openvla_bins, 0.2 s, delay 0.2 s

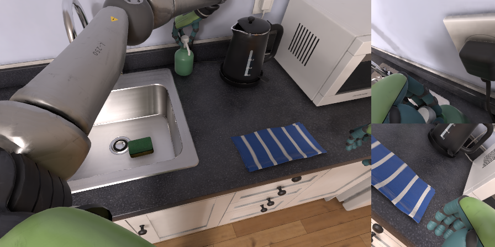R 463 80 548, 0 63 78, -34 -73 59, 34, tips 15 22 124, 21 72 125, 4 71 125, -12 71 121, -28 74 109. L 5 -317 772, 3 52 85, 95 25 -19, 7, tips 17 -38 122, 21 -56 124, 4 -63 125, -13 -59 122, -28 -59 109. Camera 1445, 0 -62 -78

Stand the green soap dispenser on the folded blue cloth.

128 128 128 128 128 128 92 128 128 128 128 128 128 128 128 128 128 128 128 128 128 128 134 134 123 128 129 129 0 127 131 130 128 127 128 128 128 128 128 130 127 128 129 128
